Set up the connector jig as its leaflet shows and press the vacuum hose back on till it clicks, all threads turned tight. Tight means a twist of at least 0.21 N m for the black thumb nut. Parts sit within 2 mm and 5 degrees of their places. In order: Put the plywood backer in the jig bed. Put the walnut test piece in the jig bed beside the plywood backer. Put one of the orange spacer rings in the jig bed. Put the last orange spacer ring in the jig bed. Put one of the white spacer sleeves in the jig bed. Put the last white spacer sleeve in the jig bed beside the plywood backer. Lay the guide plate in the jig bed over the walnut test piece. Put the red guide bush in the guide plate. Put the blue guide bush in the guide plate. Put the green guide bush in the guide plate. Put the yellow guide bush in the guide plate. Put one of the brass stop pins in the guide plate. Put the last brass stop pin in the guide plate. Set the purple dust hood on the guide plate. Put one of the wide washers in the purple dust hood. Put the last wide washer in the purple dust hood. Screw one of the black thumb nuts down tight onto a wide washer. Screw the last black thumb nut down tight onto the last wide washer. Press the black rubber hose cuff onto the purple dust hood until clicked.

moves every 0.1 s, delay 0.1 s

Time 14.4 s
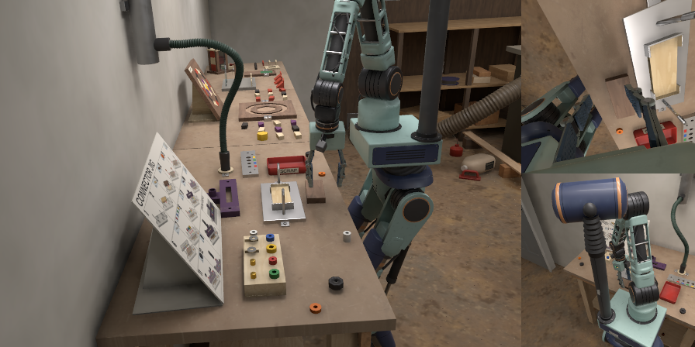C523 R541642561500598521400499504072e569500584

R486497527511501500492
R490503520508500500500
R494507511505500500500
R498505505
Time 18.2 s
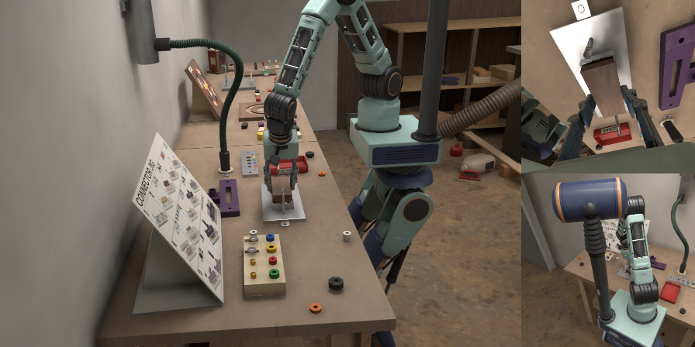C523 R509645560498594535400499497055e551511573

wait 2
R500501500
R500502499
R500504499500501500500
R500505500
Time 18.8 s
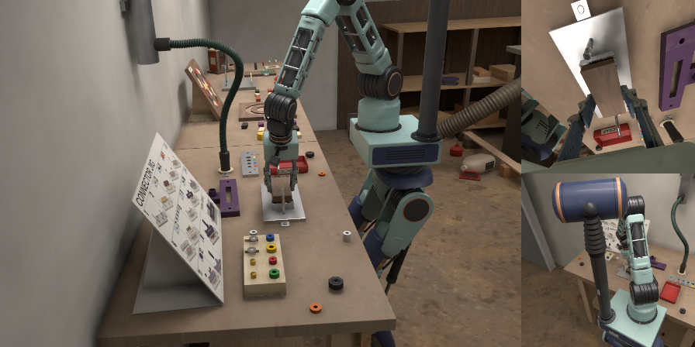C523 R509645560498594535400499497055e551511573

R500507500
R500508500
R500506500
R500502500
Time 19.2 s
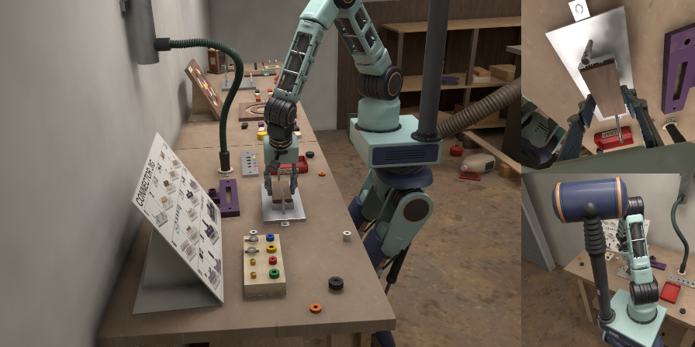C523 R509648560498594535400499498055e550513571

hold
hold
R500501500499500500510
R500501500499500500509
hold
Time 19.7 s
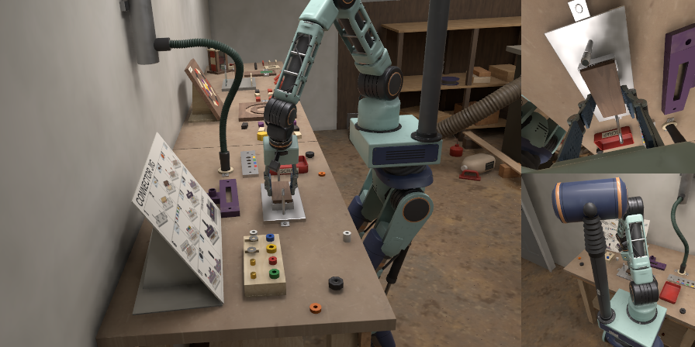C523 R509648560498594535400499498056e549513571

R500500500500500500500
R500497500
R500493500
R500488500
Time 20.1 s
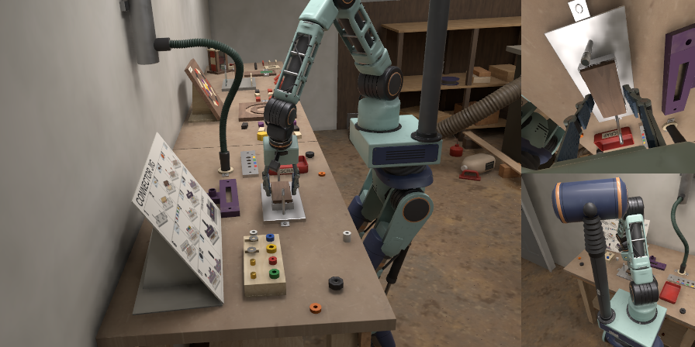C523 R509648560498594535400499498064e550513571

R500483499
R499481491499500500500
R499483478497500500500
R498487465495500499500
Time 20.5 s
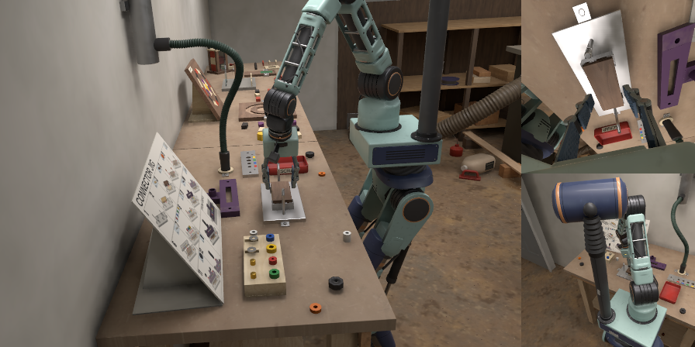C523 R509641559498594534400499498064e552510574

R497491453494500499500
R496494447493500499500
R496496445492499500500
R496498446491499500500
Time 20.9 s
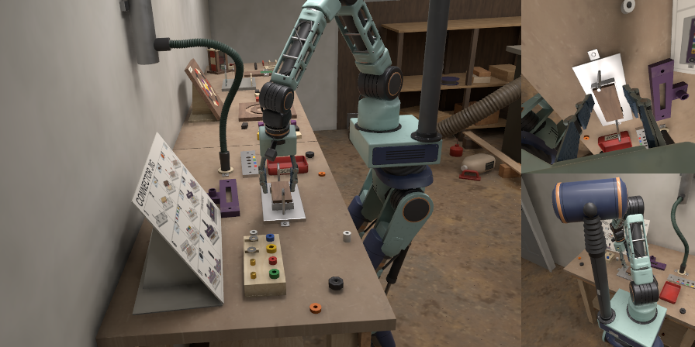C523 R506637540499597526400499498064e551512571

R496499445491500499500
R496500446492500499473
R496501446492500500500
R497501447491500500500
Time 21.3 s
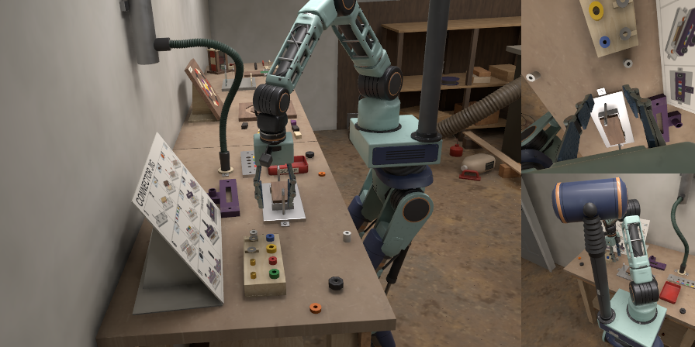C523 R504636519499599515400500497064e547518565

R496501449492500500500
R497501458493499500500
R498502471495499500500
R498501484496500500500
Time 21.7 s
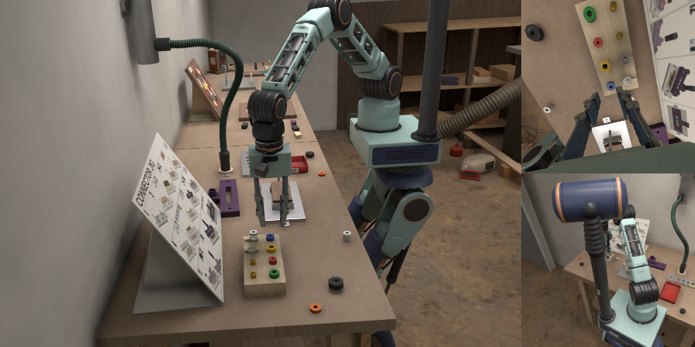C523 R501637494499600504400499497037e544527557

R499500493
hold
hold
hold
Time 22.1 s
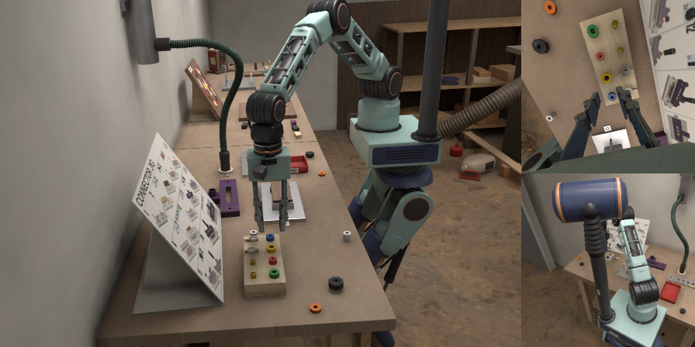C523 R501637490499600500400499497037e543528556

B499501500
B498505500
B496510500
B495515500
B493520500
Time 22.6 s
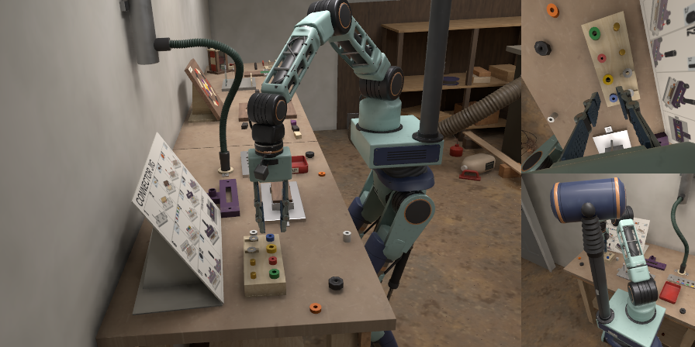C523 R502637488499600500400499497037e544528554

B491525500
B489529500
B489531500
B488534500
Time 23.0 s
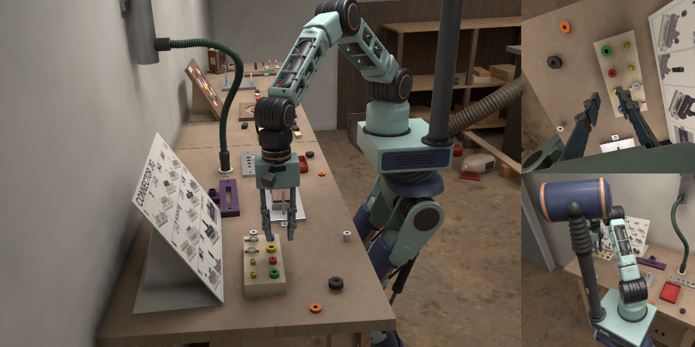C523 R505637479499600500400499497037e548528544

B487535500
B486536500
B487536500
B487536500
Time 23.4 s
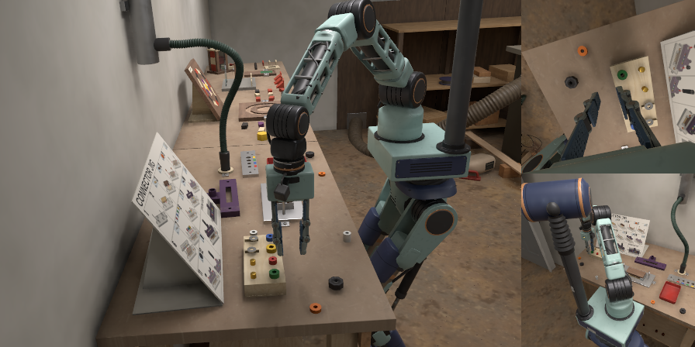C523 R512637463499600500400499497037e554528529

B488533500
B489531500
B490528500
B491524500
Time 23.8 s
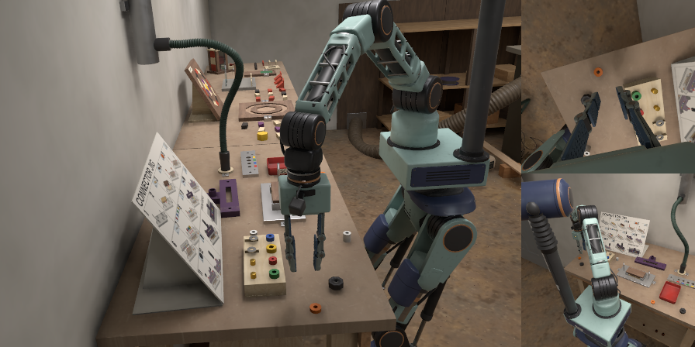C523 R518637448499600500400499497037e560528514

B493520500
B495515500
B496510500
hold
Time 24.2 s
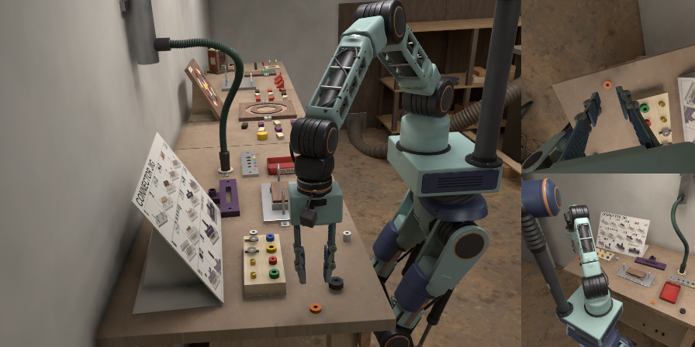C523 R521637439499600500400499497037e564528505

hold
hold
hold
hold
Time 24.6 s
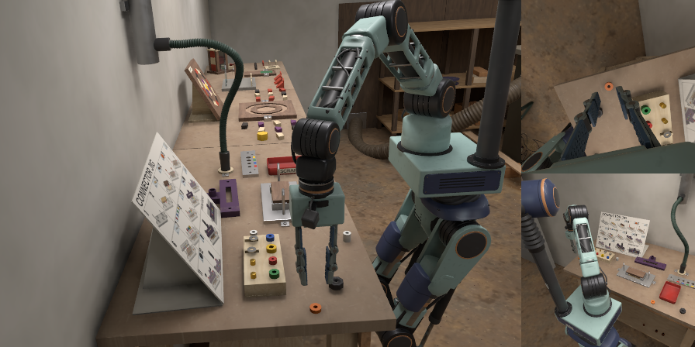C523 R522637438499600500400499497037e565528504

R500508502
R499517504
R499519503
R499515501
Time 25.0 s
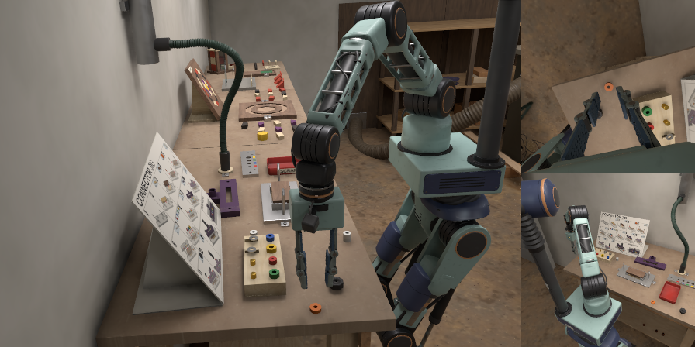C523 R522640439499600500400499497037e564529504

R500508501
hold
hold
hold
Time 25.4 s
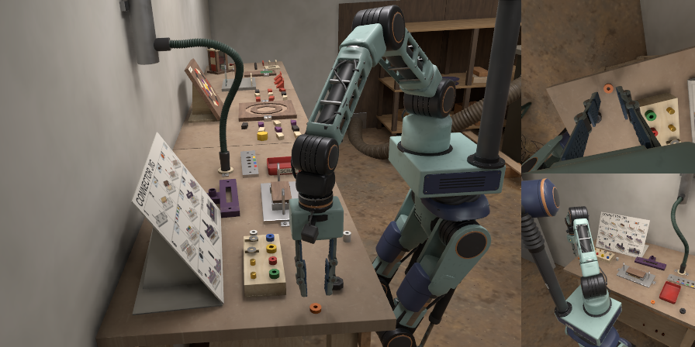C523 R522645439499600500400499497037e563531503

R499510499500502500500
R499520499500504500500
R500525500
R500521500500502500500
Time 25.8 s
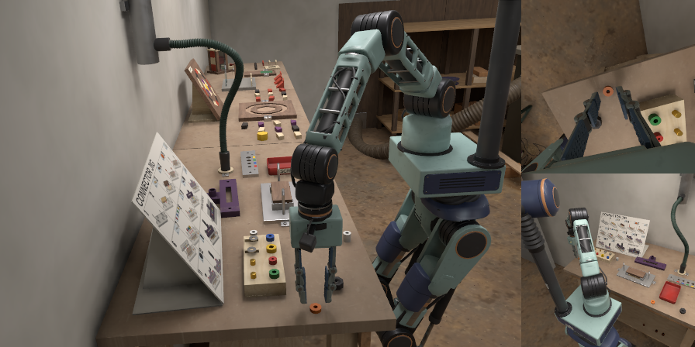C523 R522650439499600500400499500037e562533502

R500515500
R500507499500500500482
R500502500500501501500
R500500500500502501500
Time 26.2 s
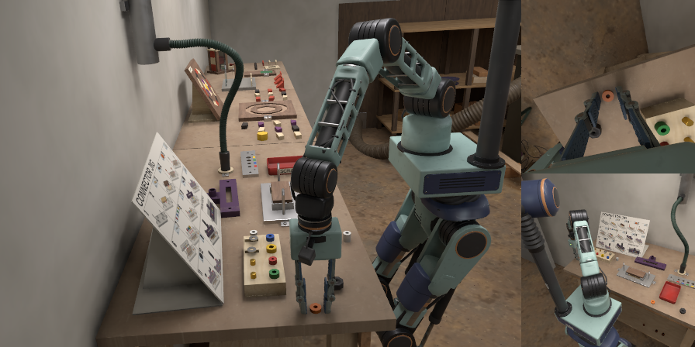C523 R522656439499600501400499501031e561537500

hold
hold
hold
R500496501500500500496
R500492503
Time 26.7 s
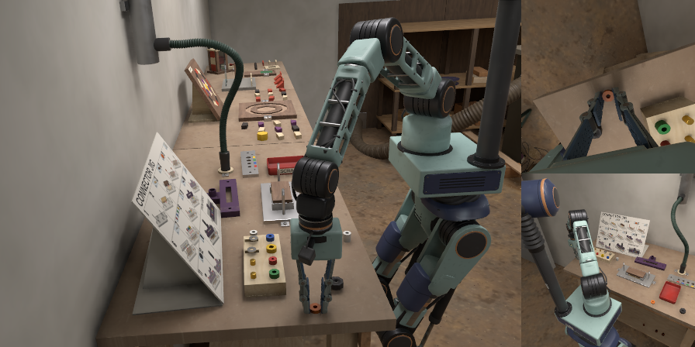C523 R522656439499600501400499503022e561536500

R498487513
R496484525
R494482538500499499500
R492483547
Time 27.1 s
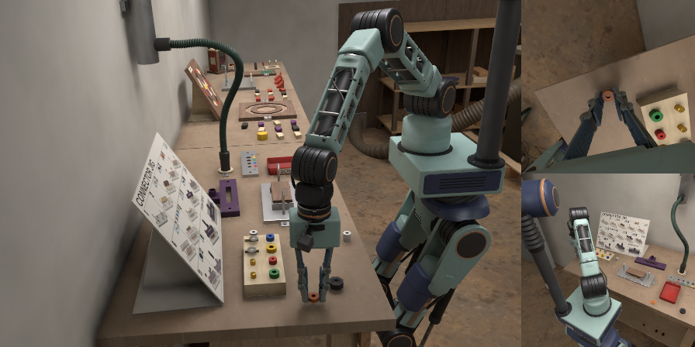C523 R521651444498600500400498503022e562531504

R491484550
R492485551501499500500
R492486551
R491487551501499500500
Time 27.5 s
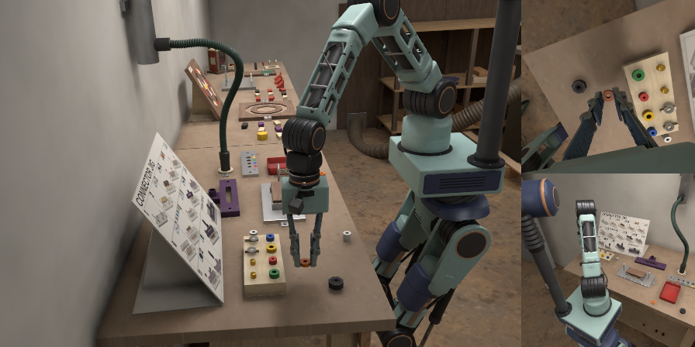C523 R518643466499600500400499502022e563519519

R491488551
R492488551501499499500
R492487552
R492488551500499500500
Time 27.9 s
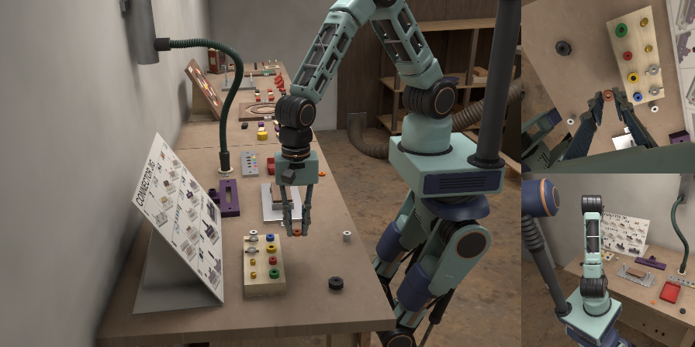C523 R516638489499600500400499500022e566510532

R491489551
R491490552501499500500
R491490553501499499500
R491491552501499499500
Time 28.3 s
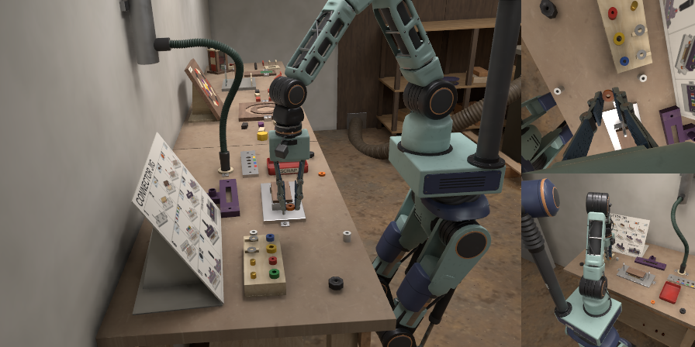C523 R513633512499600500400499499022e571504544

R492494548501499500500
R493497543
R495501530
R497505518
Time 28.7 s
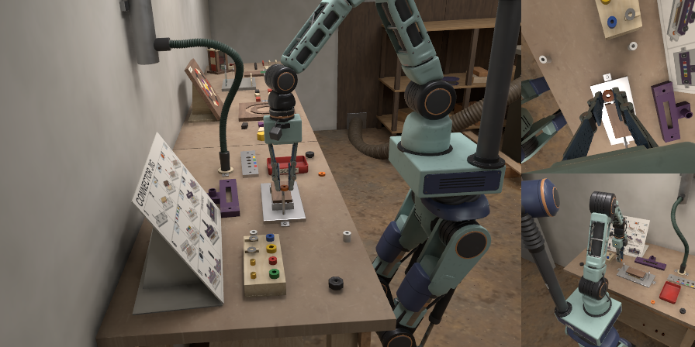C523 R511630533500600500400500497022e574502553

R499504508
R500501502500499500500
R500500500
hold
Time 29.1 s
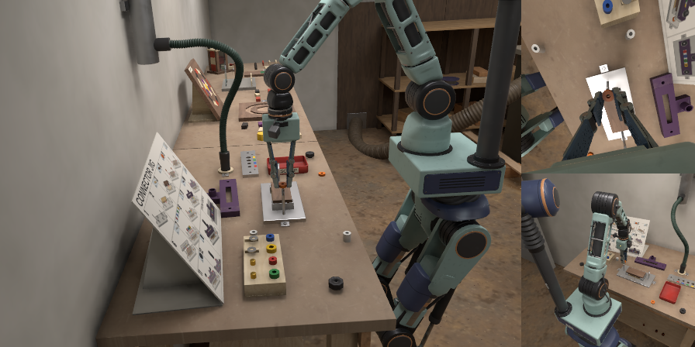C523 R510631538500600501400500497022e573502554

hold
R500501498
R500503497
R500504498
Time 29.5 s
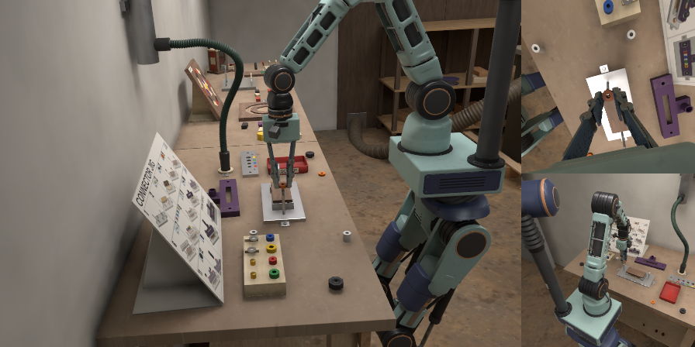C523 R510632538500600501400500497022e573502554

R500504500
R500504500
R500505500
hold
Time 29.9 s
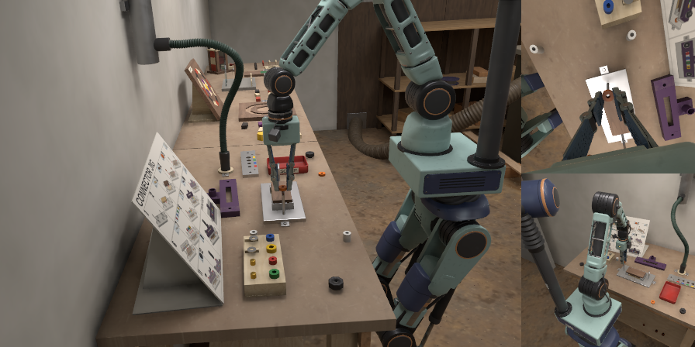C523 R510633537500600501400500497022e572503554

hold
hold
R500505500
R500511500
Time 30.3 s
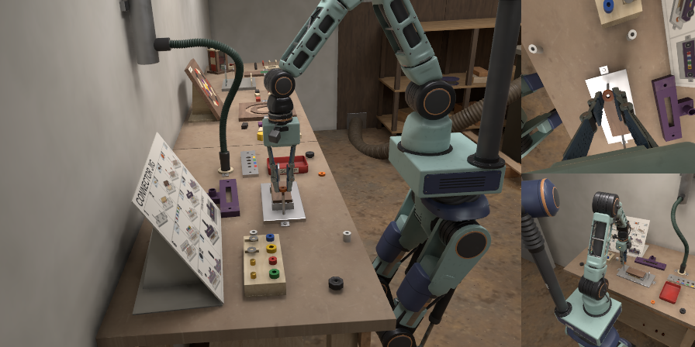C523 R510634537500600501400500497022e571503554

R500513500
R500510500
hold
R500501500
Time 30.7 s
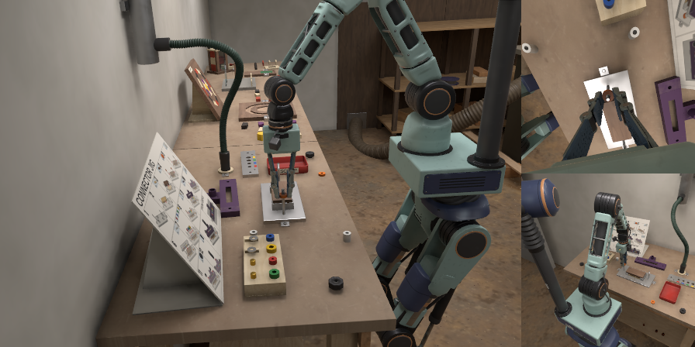C523 R510639537500600501400500496022e568505554

hold
hold
R500509500
R500518500
R500525500e485510493
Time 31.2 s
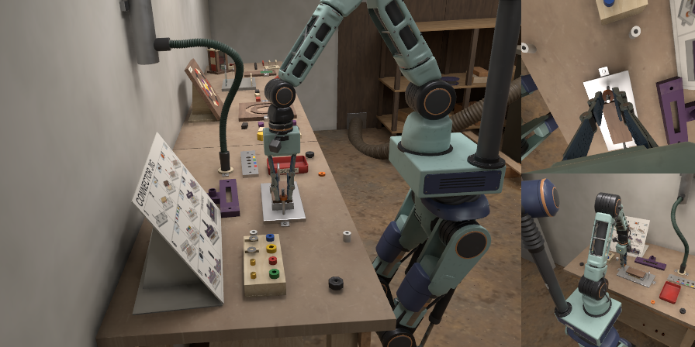C523 R510642537500600500400500496022e567506554

R500527500
R500523500
R500516500
R500507500
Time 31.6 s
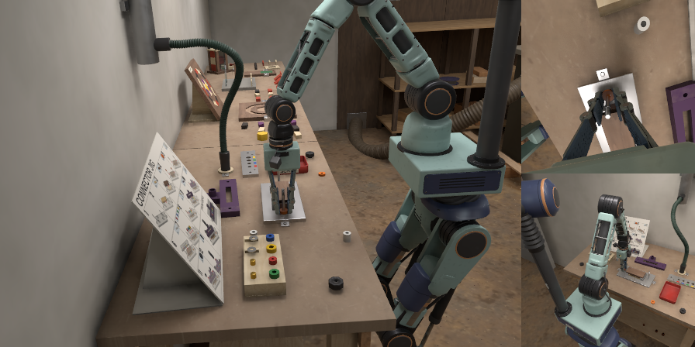C523 R510651537500600501400500496022e560510551

R500502500
hold
hold
R500501500500500500510
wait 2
